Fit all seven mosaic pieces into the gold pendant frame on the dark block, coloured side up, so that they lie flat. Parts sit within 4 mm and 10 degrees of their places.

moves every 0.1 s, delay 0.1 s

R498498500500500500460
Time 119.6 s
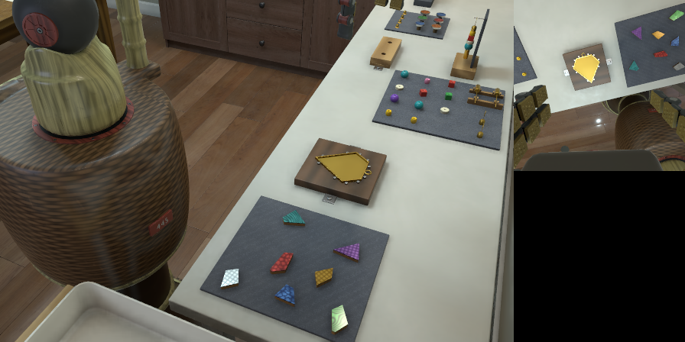C540 R543574427499600500439500421132e445468438

R498499497500498500460
R498499491500495500460
R497507484500491500500
R497518478500487500500
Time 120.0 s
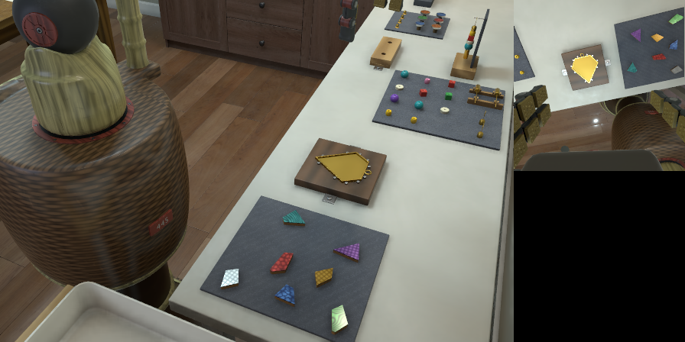C540 R543574425499600501443500418131e445468438

R497532473500483500460
R497540469500481499460
R497546468499480499460
R496548467499480499460
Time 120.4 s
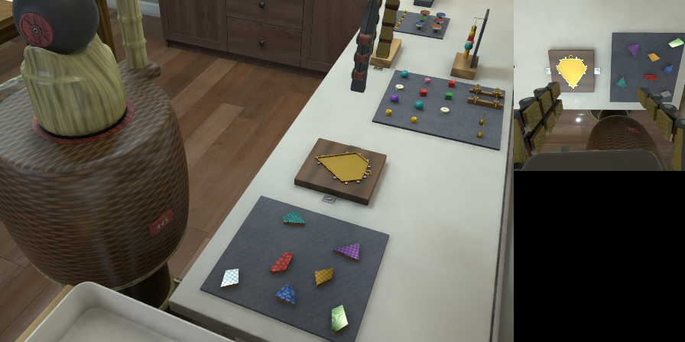C540 R542589414499600501465501406101e450471434

R496551467499480499460
R496553467499480499460
R497556467499479499465
R497558467499479499500
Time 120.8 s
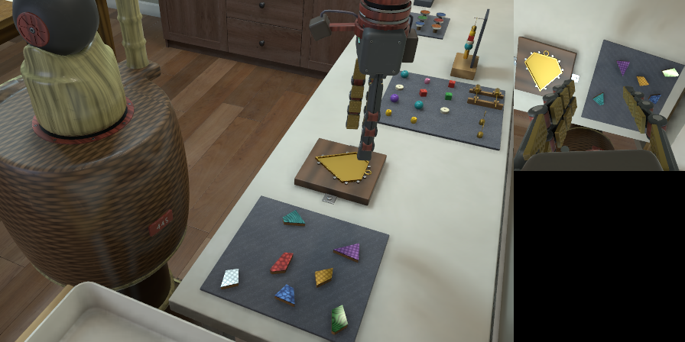C540 R541611400499600501493501400064e460476427

R497557469499481499500
R497554473499483499500
R497546478499486499500
R498537484499490499500
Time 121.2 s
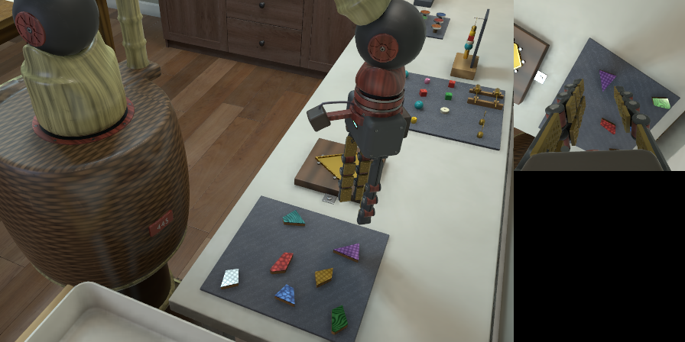C540 R540632390499600501516501401043e473486418

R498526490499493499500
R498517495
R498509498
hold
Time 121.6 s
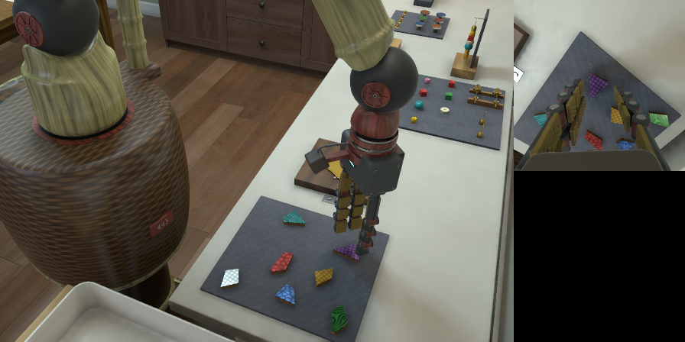C540 R540645385500600501527501404043e480493412

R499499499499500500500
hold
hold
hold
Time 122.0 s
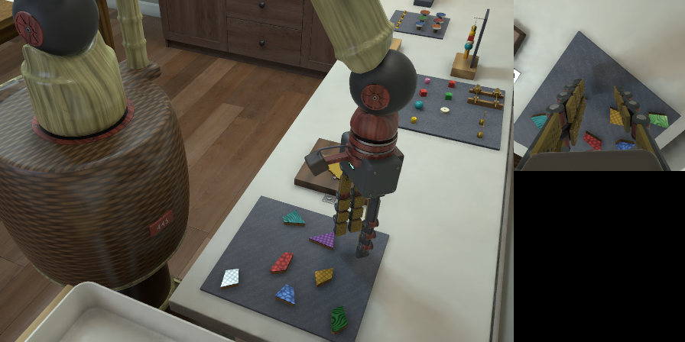C540 R540645384500600500527500404043e480493412

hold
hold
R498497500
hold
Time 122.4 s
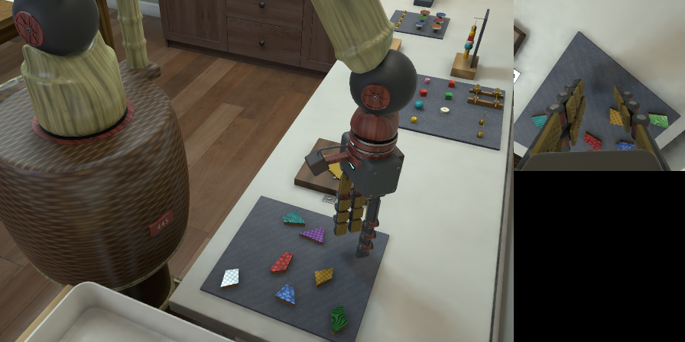C540 R540645384500600500527500404043e480493412

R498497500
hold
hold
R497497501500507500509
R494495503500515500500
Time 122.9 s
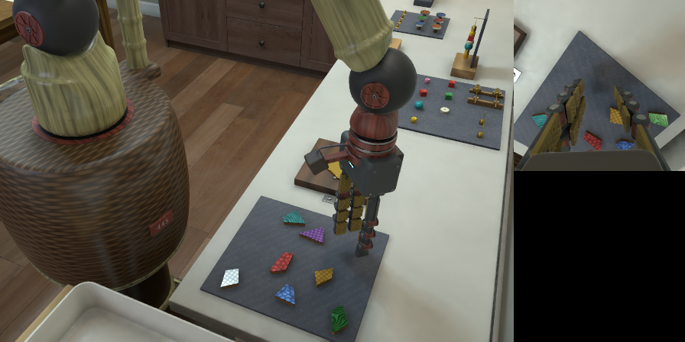C540 R540645384500600500527500404043e480493412

R491494505501524499500
R489495506501532499500
R488497507501539500500
R488499508500543500500
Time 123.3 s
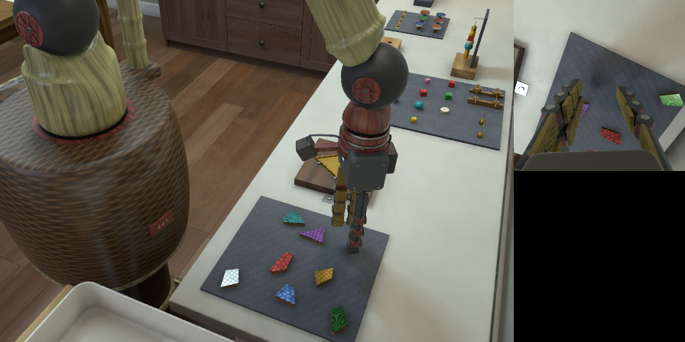C540 R537644386500600500496500400051e478491414

R487500509500544500500
R486500509501544500500
R486501509501545500500
R487501508501545500500
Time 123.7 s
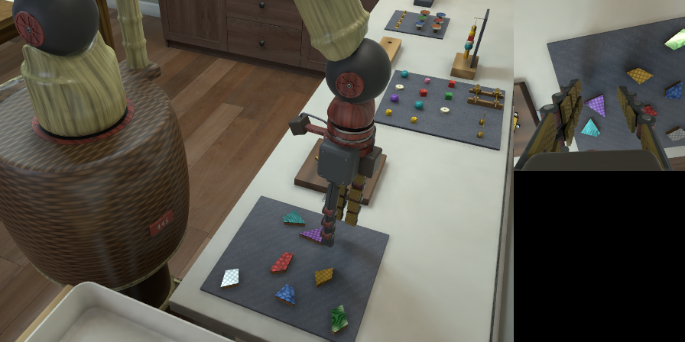C540 R533644389500600500445500416052e475490415

R486502508501545501500
R486502508501544500500
R488503508500540500500
R489504507500535500500
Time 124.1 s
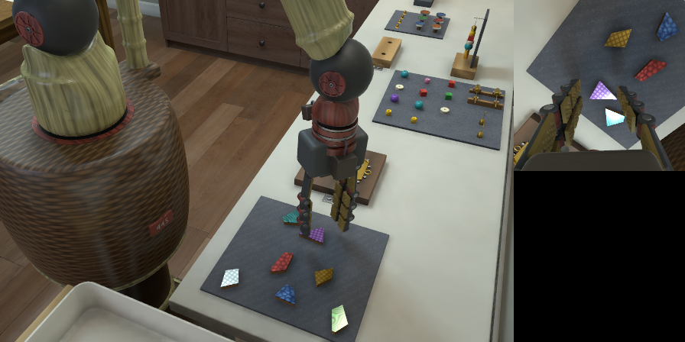C540 R527645393500600501404500473052e473489417

R492503505500527500500
R493503503501519500500
R496502502501511500500
R497502501500506500500
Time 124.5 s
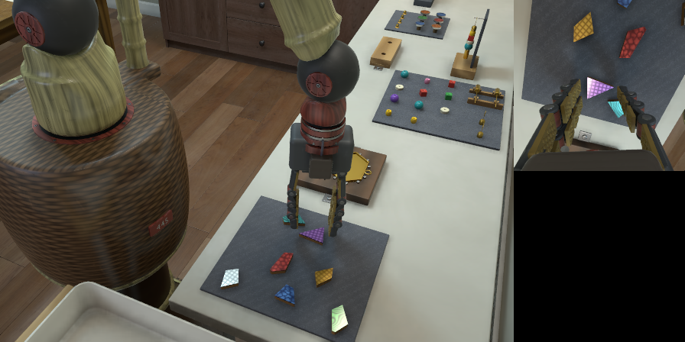C540 R524647396500600501401500510052e473489417

hold
R498499500
hold
hold
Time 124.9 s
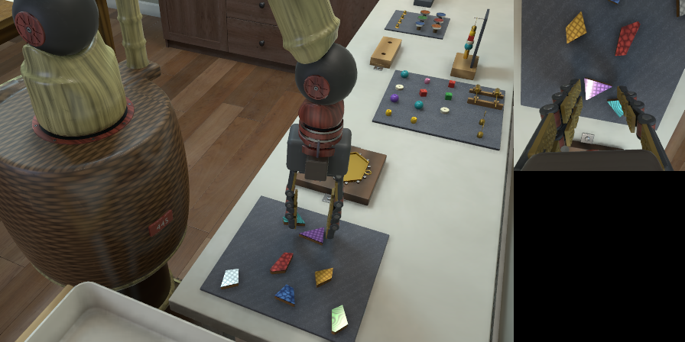C540 R524648396500600501402500518052e473489417

R499504500
R499510501
R499511501
R499506500
R499502500
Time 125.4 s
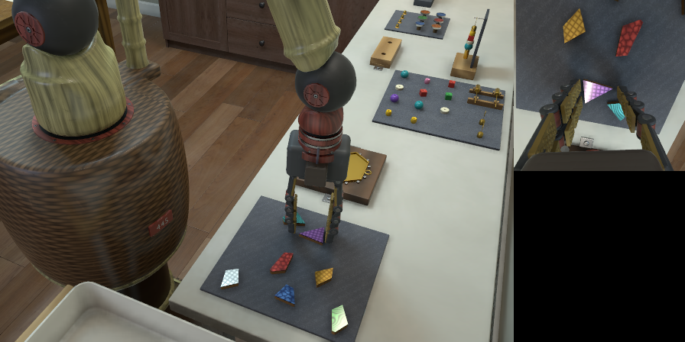C540 R524651396500600501402499518052e476491416

hold
hold
R499499500500500500486
hold
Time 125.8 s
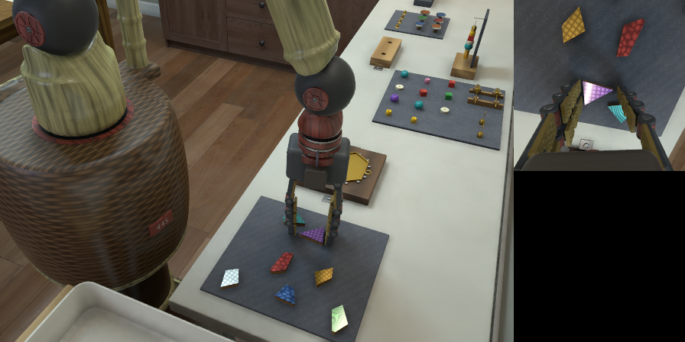C540 R524653396500600501402500518052e476492416

hold
R499498499
hold
hold
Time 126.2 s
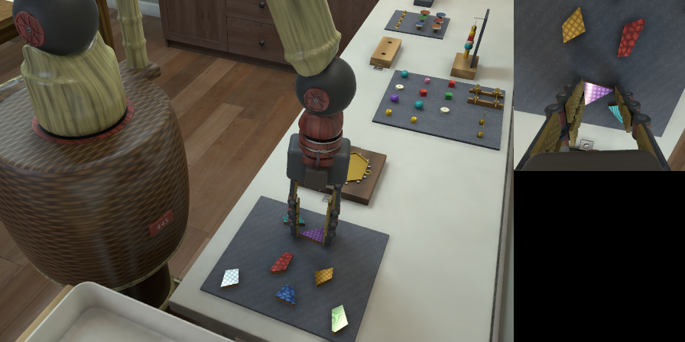C540 R524653396499600501402499518044e476492416

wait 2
R498492500500500500494
R499486501500499500500
R500485503500493500500
R500489507500486500500
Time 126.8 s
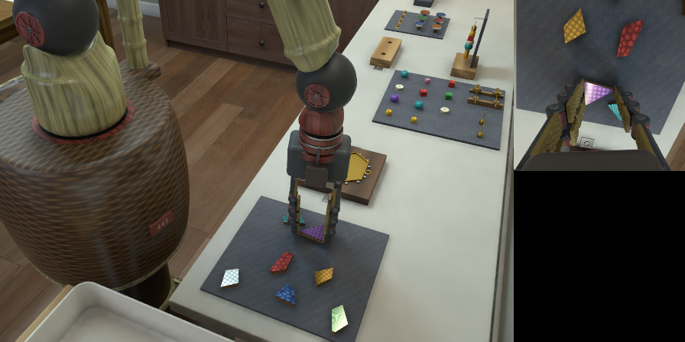C540 R524650396500600501402499518042e475490417

R501492511500477500500
R503493514500469500500
R505493516500462500500
R505493518500459500500
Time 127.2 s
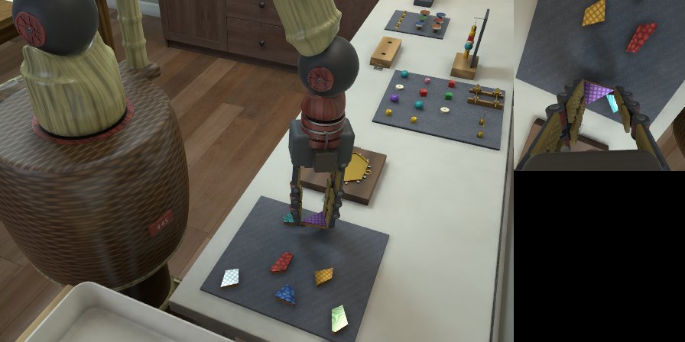C540 R525647400499600500401499487042e473488420

R505494518500457500500
R504495519501457500500
R505495519501457500500
R505495519500457500500
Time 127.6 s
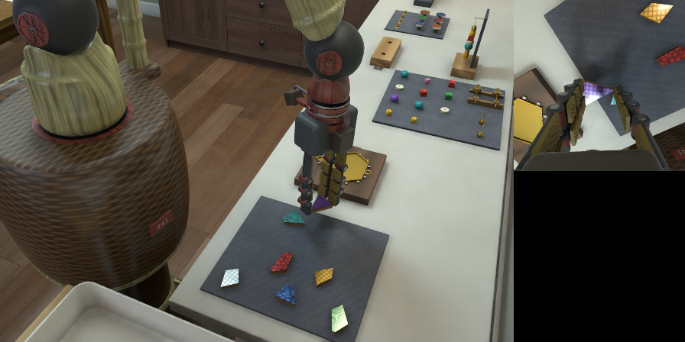C540 R527645407499600500421499439042e473487424

R505496519500456500500
R504496519500456500500
R505496519501457500500
R505496518501457500500
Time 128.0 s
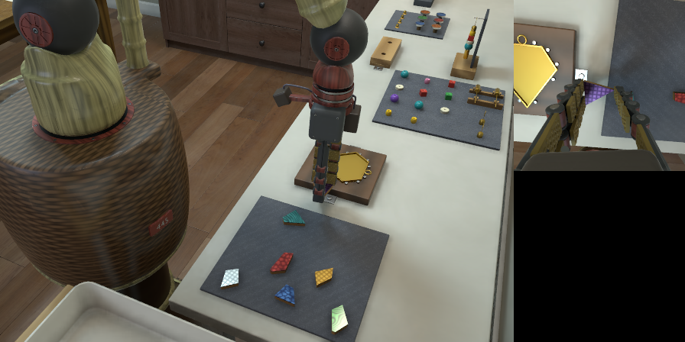C540 R530644416499600500478499402042e474487429

R505497518501457500500
R504498519500457500500
R504498520500457499500
R504497519501456499500
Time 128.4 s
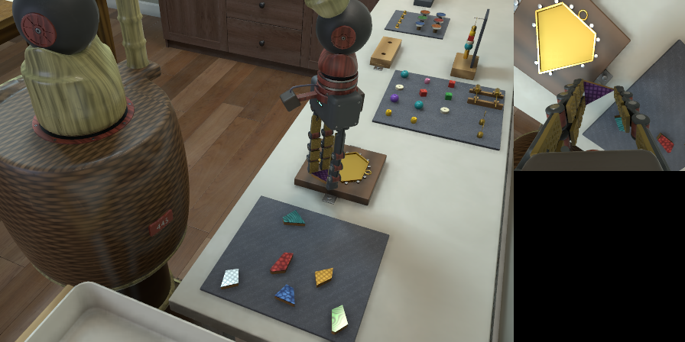C540 R532643422499600500531500405042e475487432

R504497519501456500500
R505498519500457500500
R505499519500457500500
R505499519501457499500
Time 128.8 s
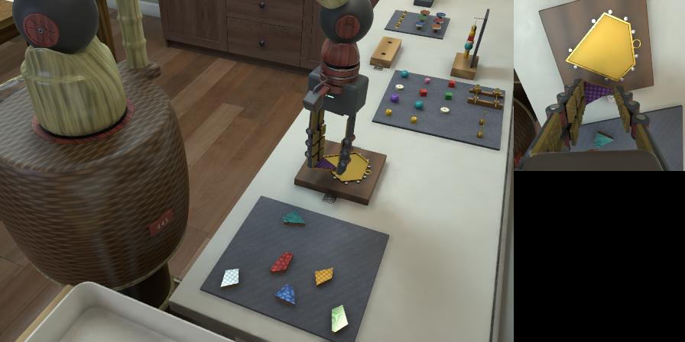C540 R535643431499600500585501448042e476487436

R504499519501457499500
R504500518501457500500
R504501517501461500500
R504502515501466500500
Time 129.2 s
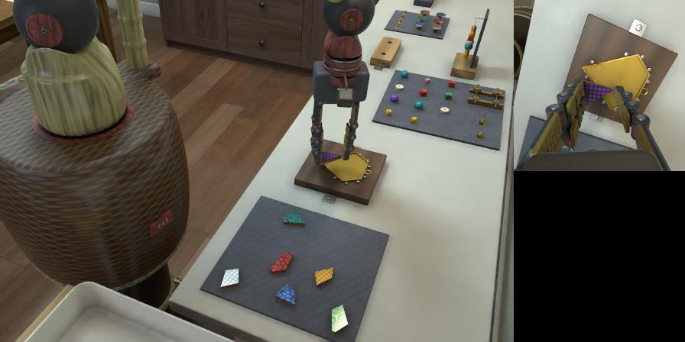C540 R537643438500600500600500499042e477488440

R502502511500474499500
R501501507500481499500
R500501504500489499500
R499501502501494500500
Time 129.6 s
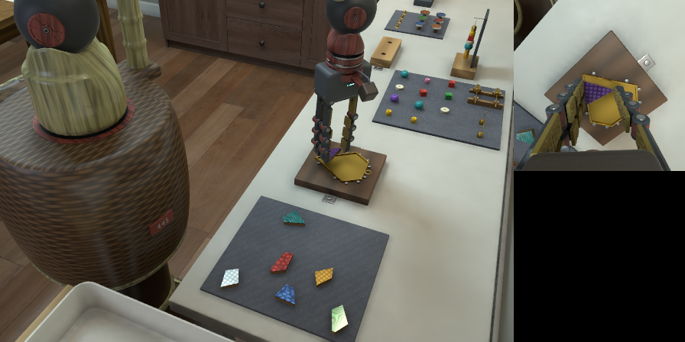C540 R539645444500600500590500544042e479489442

hold
R499499500
hold
hold
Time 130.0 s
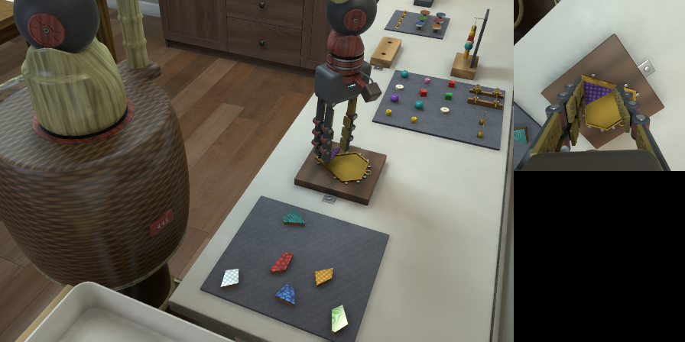C540 R539646445499600501587500549042e479490442

hold
R498500499499500500500
R498502499
R498504499
R499504500
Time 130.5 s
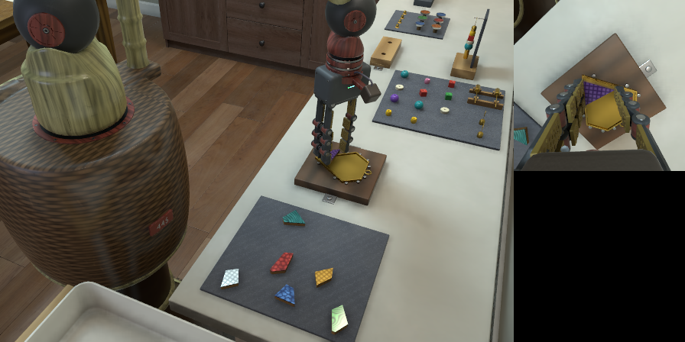C540 R539647445499600500587501549042e480490442

R499503500
R498502500
R498501500
R497501500
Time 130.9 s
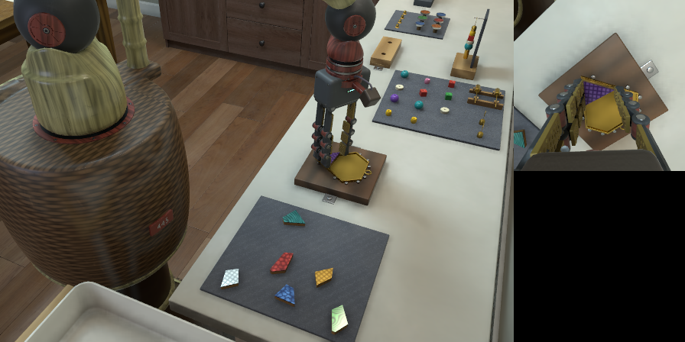C540 R539648445499600500587501549042e481491442

R497500500
R496499501
hold
hold
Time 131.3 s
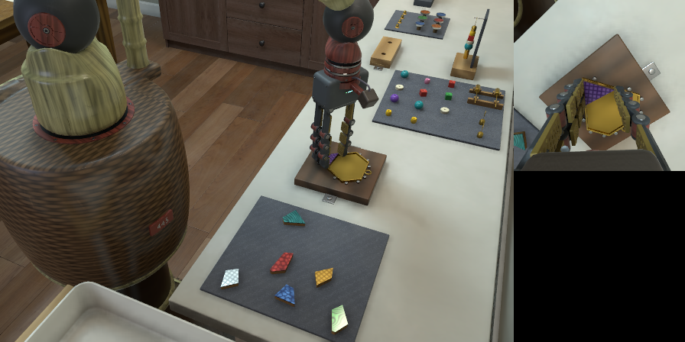C540 R538649445499600500587500549042e481491443

hold
R498498500500500500510
R498498500500500500506
hold
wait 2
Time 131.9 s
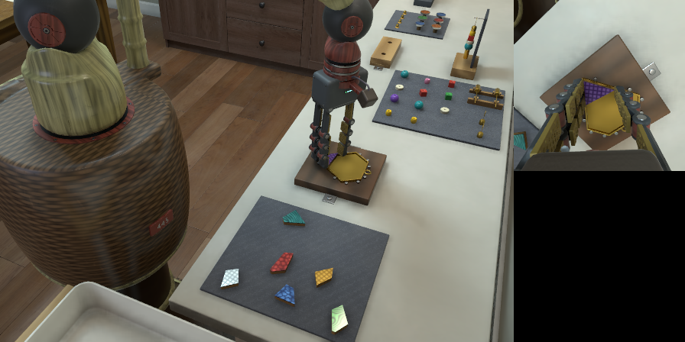C540 R538649445499600500587501549043e481491443

hold
hold
hold
hold
hold
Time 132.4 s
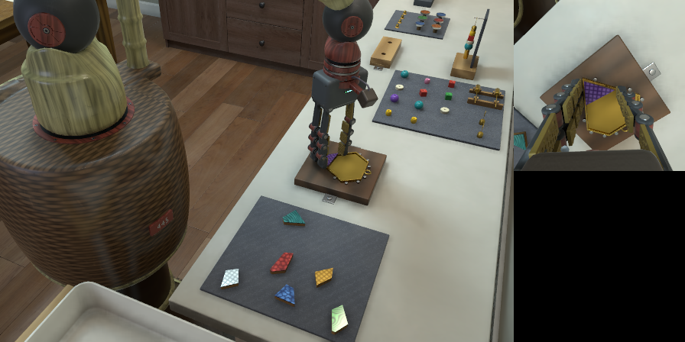C540 R538649445499600500587501549048e481491443

R499493500
R498487498
R495485490500505500500
R490488480500510500483
R485491466500516500500
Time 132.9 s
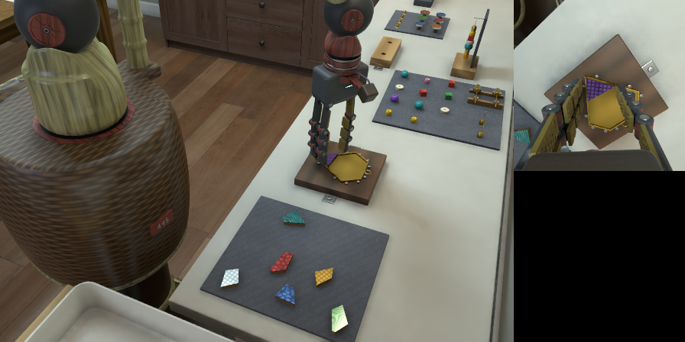C540 R538645444499600500588501547048e478489442

R481493456500521500500
R478495447500526500500
R475497442500528500500
R474499440499529500500
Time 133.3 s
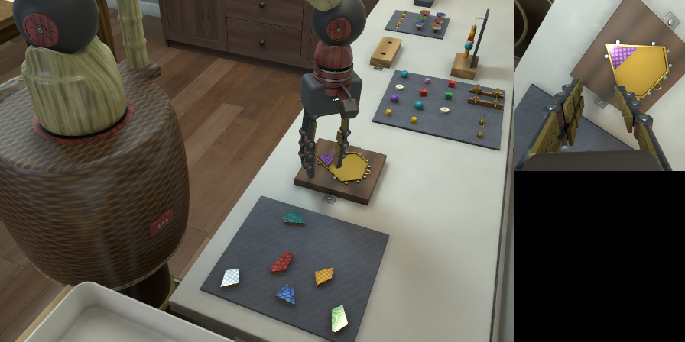C540 R531643427499600501598500521044e473486434

R473501440499529501500
R474502440499530501500
R474503440499529501500
R476504445498527501500
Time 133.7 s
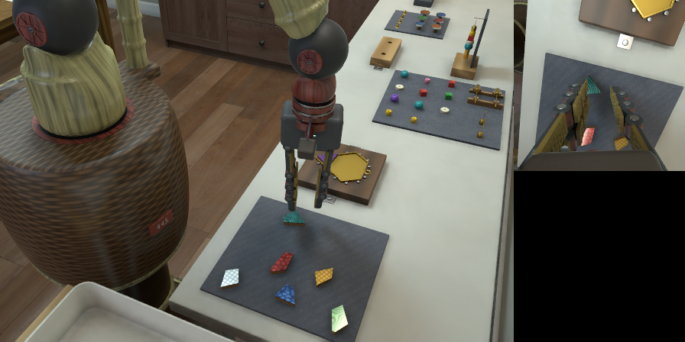C540 R520644403500600502598501479031e468485422

R479505452498523501500
R484505464498518500500
R489505474499513500500
R493505485499508501500
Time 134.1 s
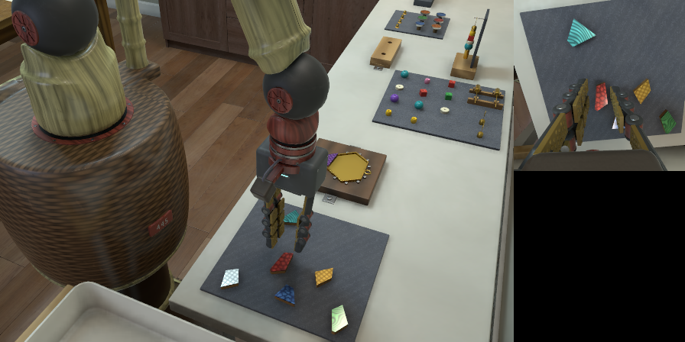C540 R513646385500600502587501451031e465487412

R496504492499504501500
R498502497
hold
hold
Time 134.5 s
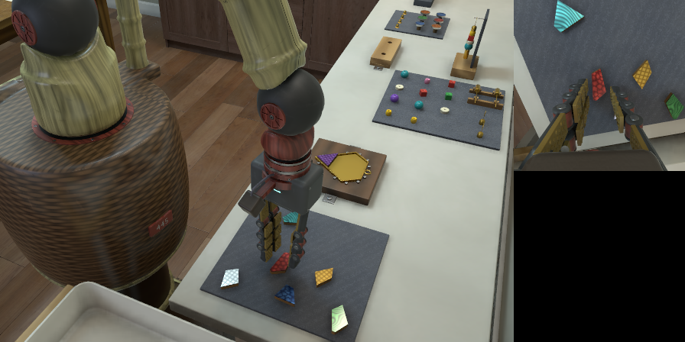C540 R510648379499600501581501442031e466489409

hold
R498505500
R498510500
R498511500
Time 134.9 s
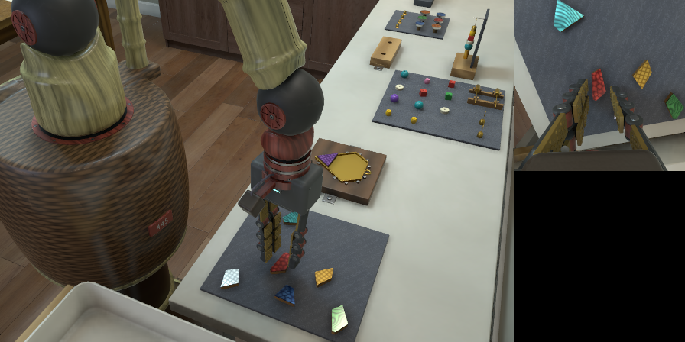C540 R510649379499600501581501442031e467489408

R499506500500500499500
R499503500
hold
R499499500
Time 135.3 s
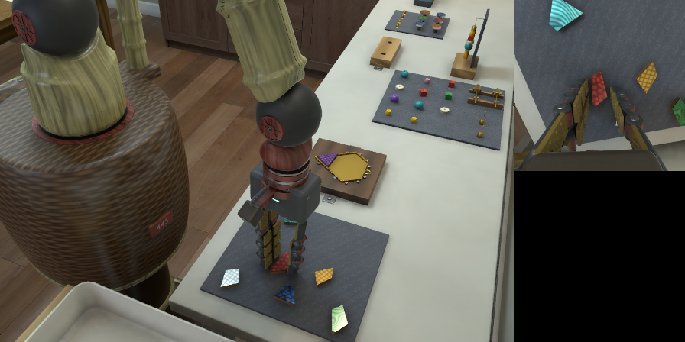C540 R510653379499600501581501442031e468491407

R499498500500500500486
hold
hold
hold
hold
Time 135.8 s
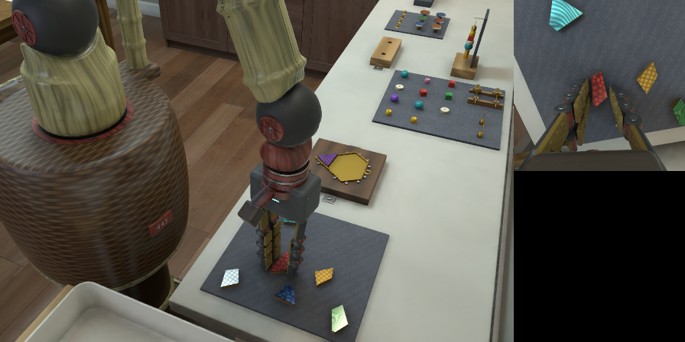C540 R510653379499600501581501442027e469491407

hold
R499499500
R499499500500500500494
hold
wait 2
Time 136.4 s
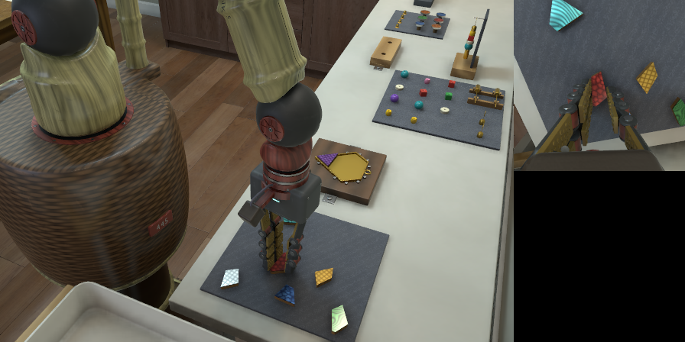C540 R510653379499600501582501442021e469491407

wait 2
R499493500
R499487501500499500500
R503484508500495499500
R508486517500490500500
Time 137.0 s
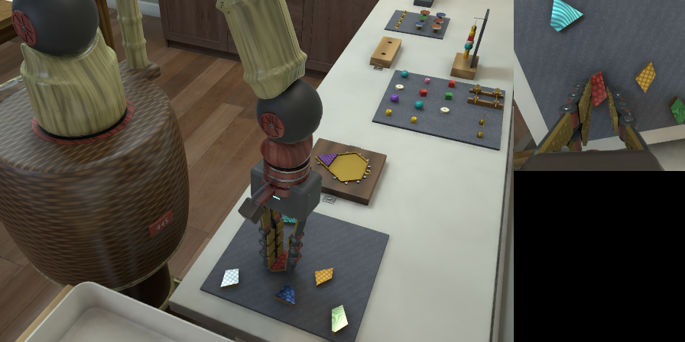C540 R510651379499600501582501442021e467490408

R514488528500484500500
R520489536500479500500
R523491544501475500500
R526493548501472500500
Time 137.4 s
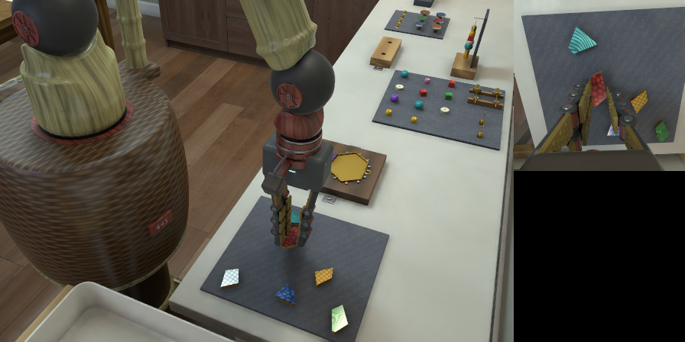C540 R516646389499600500592501461021e468487415

R527494550501470499500
R527495550501470499500
R527496550501470499500
R527498549501470500500
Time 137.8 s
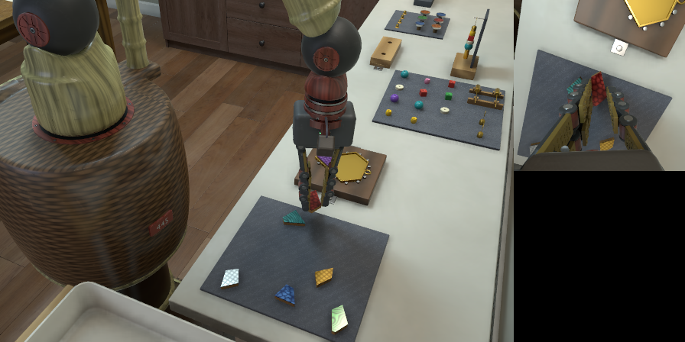C540 R527644409499600500600501500021e472487426

R524500546501473500500
R521501540502477499500
R516502530502482499500
R511502520501487499500
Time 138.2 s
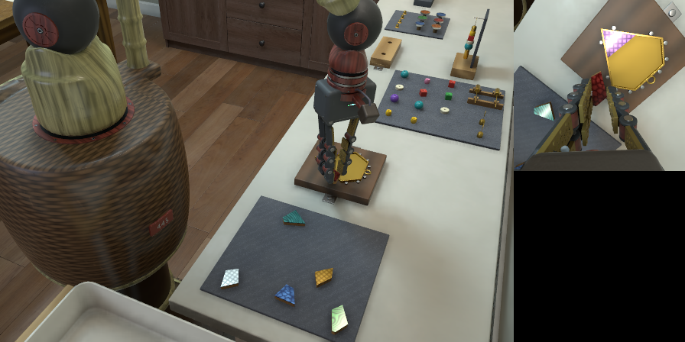C540 R537644426498600499594502534021e478489434

R506504512501492500500
R503503506501496499500
R500501502
hold
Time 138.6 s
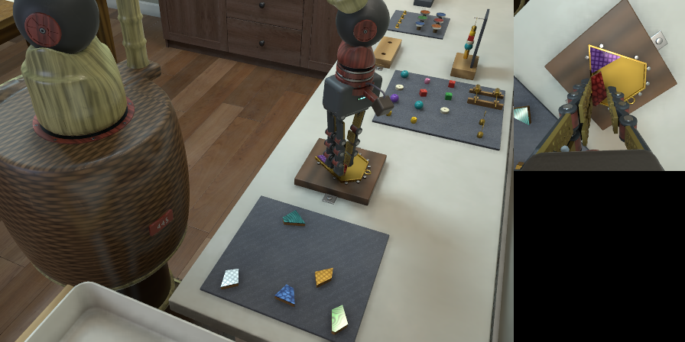C540 R542646434499600501587501550021e481491437

R498498500500500500500
hold
R499499500
R499500500
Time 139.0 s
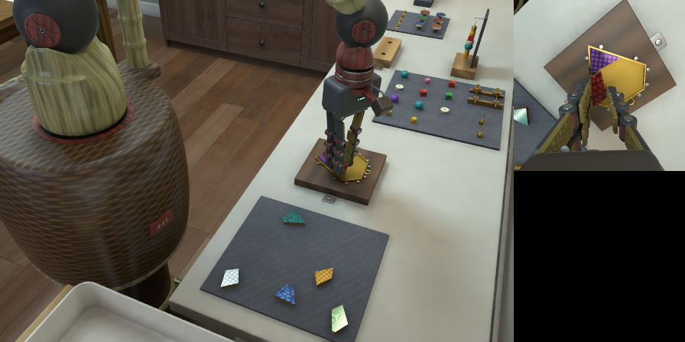C540 R542646434499600501587500550021e481491437

R499501500
R499502500
R498503500
R498503500
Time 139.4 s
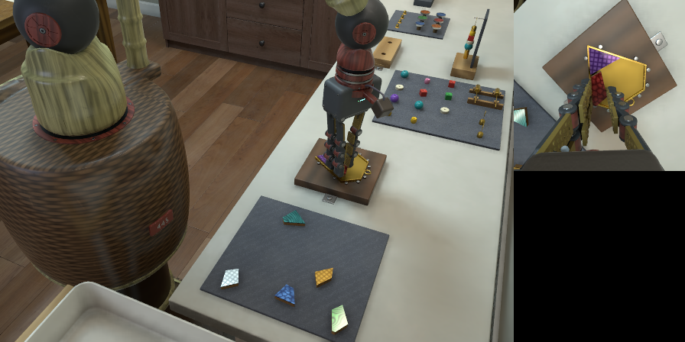C540 R542647434499600501587500550021e482492437

R498503500
hold
R498500500
hold
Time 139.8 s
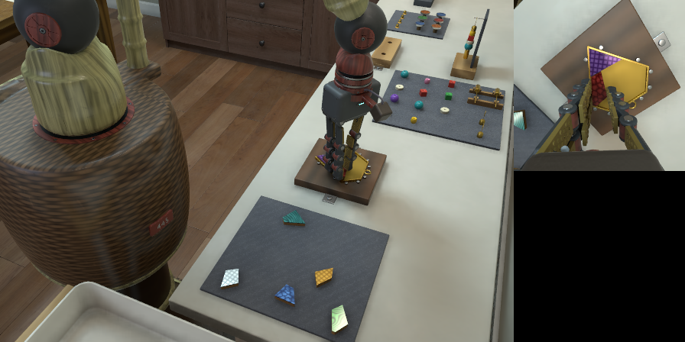C540 R542649434499600501587500550021e483493437

R497499499
hold
hold
R498498500500500500510
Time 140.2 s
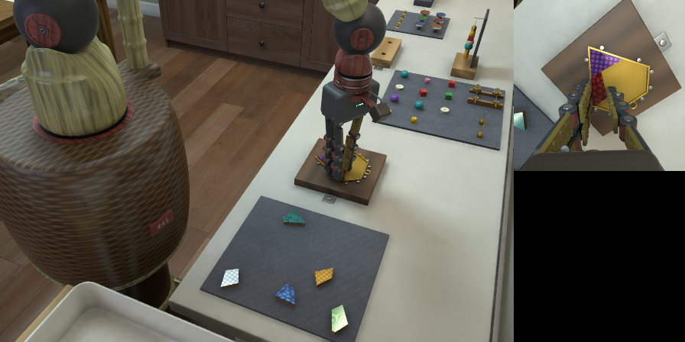C540 R541649434499600501587500550021e482492437

R498498500500500500506
hold
hold
hold
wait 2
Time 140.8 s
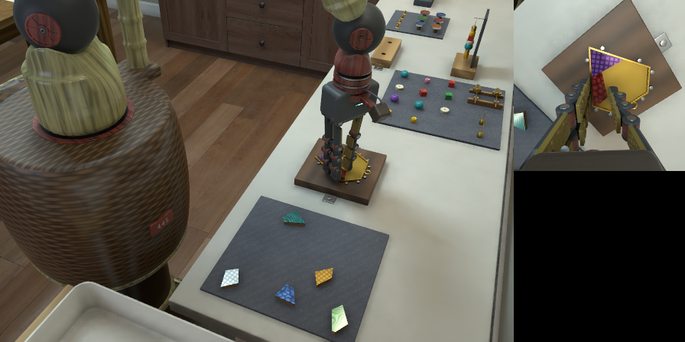C540 R541649434499600501587500550027e482492437

hold
R499493499
R499487498
R497485490500502500500
R495488479500505500506
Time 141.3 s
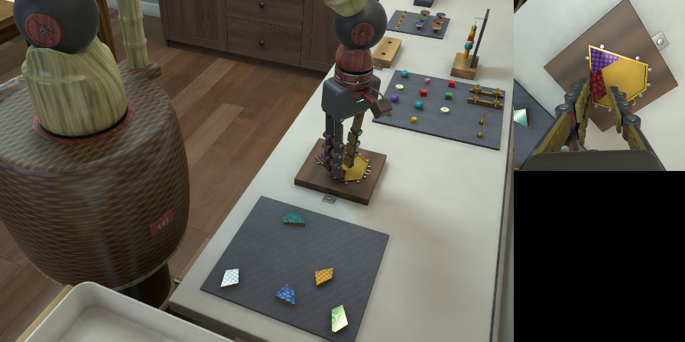C540 R541647434500600501587500550027e481491437

R495491465500508500500
R494493455500510500500
R492495446499513500500
R491496440499514500500
